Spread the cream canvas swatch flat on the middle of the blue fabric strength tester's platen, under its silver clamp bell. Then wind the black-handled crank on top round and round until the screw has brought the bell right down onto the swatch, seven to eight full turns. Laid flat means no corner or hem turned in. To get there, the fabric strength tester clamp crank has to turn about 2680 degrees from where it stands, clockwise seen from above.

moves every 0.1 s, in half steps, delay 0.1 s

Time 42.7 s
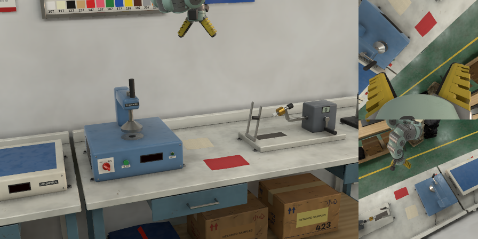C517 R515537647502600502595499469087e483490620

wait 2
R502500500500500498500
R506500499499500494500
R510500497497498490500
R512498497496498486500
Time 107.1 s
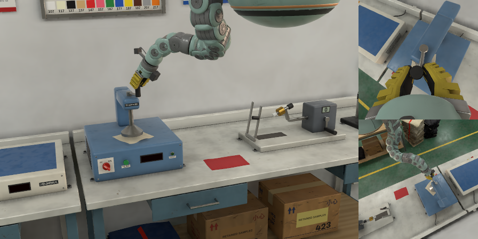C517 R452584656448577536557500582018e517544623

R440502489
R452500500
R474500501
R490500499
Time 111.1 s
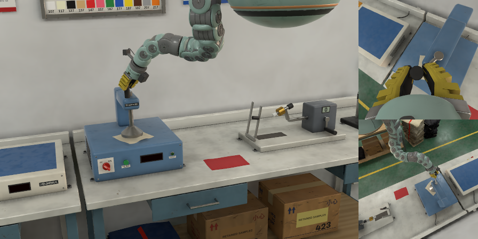C517 R442584654449578536558500582019e507545623

R439496532498498502500
R449496543
R460496553
R471494562
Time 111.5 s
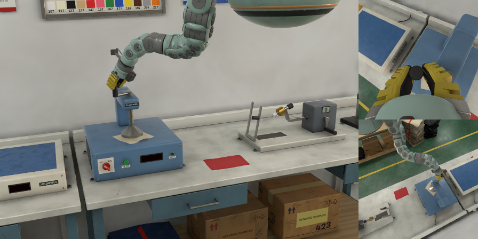C517 R429585661449578535558501582018e493542626

R486494568502498502500
R501494570
R518494568
R532494567
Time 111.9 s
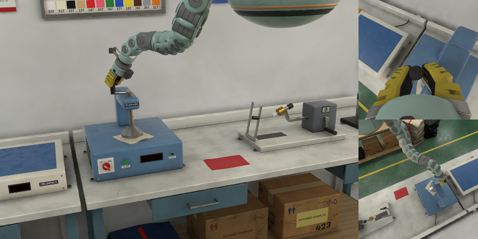C517 R426585675448578535557501582019e484539631

R549496558
R560496547
R571498536
R577498519
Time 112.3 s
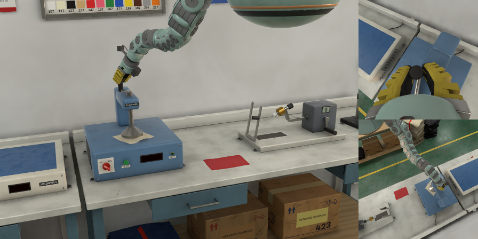C517 R434584686448577536557500582018e487537636

R579500502
R575502487
R569504469500498498500
R559504456e578516476
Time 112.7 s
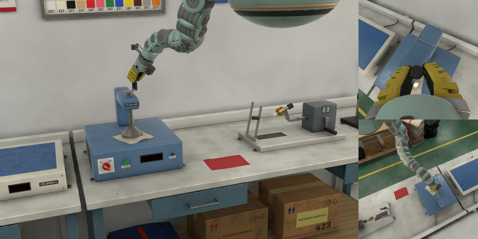C517 R450584688448577537557500582018e502539637

R547506442e571514469
R534508435
R519508425
R502508421
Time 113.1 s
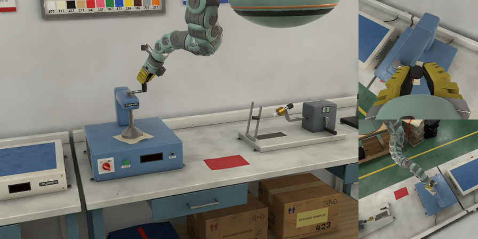C517 R460583677448577538558499582018e518541631

R486508421498496498500
R471508425
R456508433
R443506445
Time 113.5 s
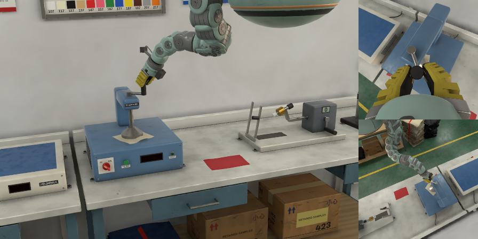C517 R458584662448577537557500582018e522541625

R436504455500498500500
R430502472e436520490
R428502487e431510498
R428500501e433494510
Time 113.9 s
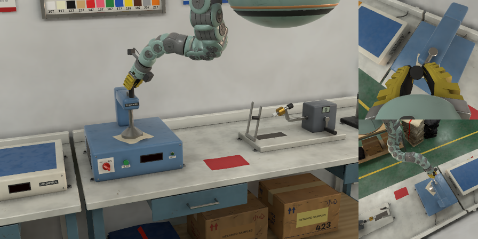C517 R446584654448578536557500582018e511545623

R431498516e435488514
R437498530498498502500
R447496543
R458496550
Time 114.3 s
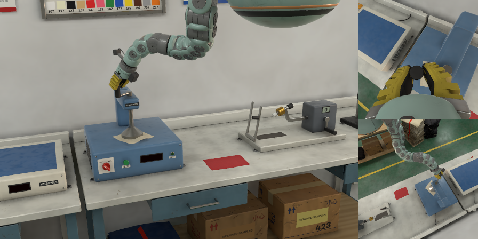C517 R432585658449578536557500582018e496543625

R471496560
R484494564
R500494568
R514494569502500502500
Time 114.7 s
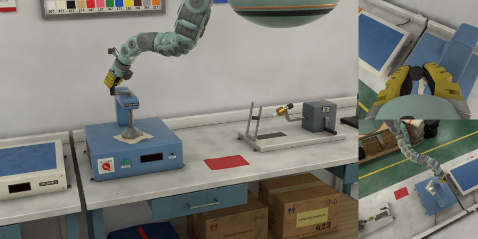C517 R426585671448578535557501582019e486540629

R530494567
R546494561
R558496549
R569498540502498500500
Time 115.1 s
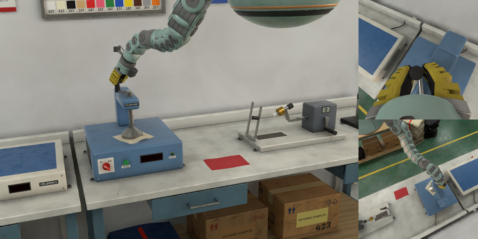C517 R431585684448578535557501582018e484537635

R575498523
R577500507
R564502492
R548504482
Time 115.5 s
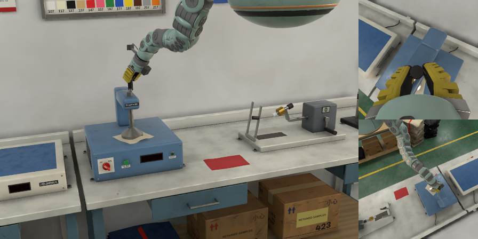C517 R445584689448577536557500582018e497538638

R526504485
hold
hold
R500502498500500500500
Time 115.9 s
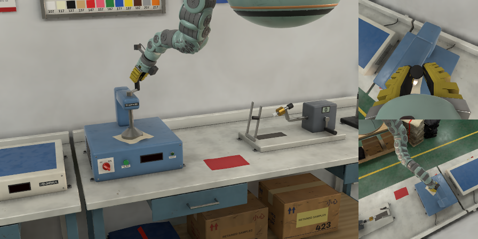C517 R451584687448577536557500582018e504540637

hold
hold
hold
R502502498500500500535
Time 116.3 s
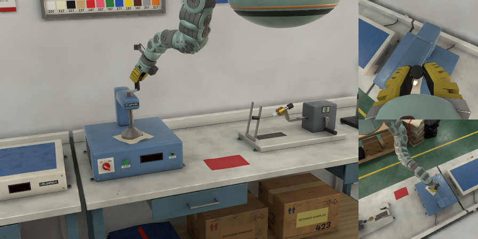C517 R451584687448577537557500582018e504540637

hold
hold
hold
R500500500
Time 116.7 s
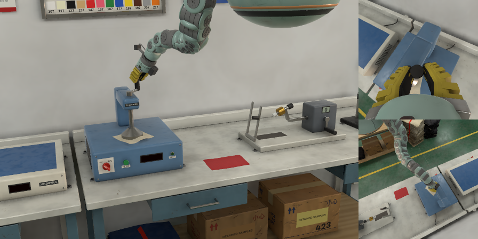C517 R451584687448577537557500582023e504540637

hold
hold
hold
R502500500500500500505
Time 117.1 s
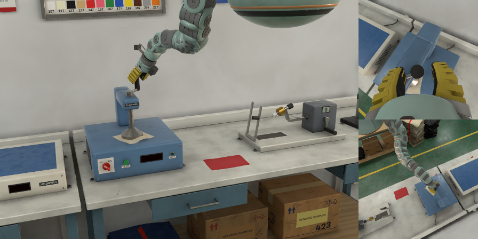C517 R451584687448577537557500582050e504540637

R509490493498498498500
R522478483498498498517
R532468478502500500500
R537462475502500504530
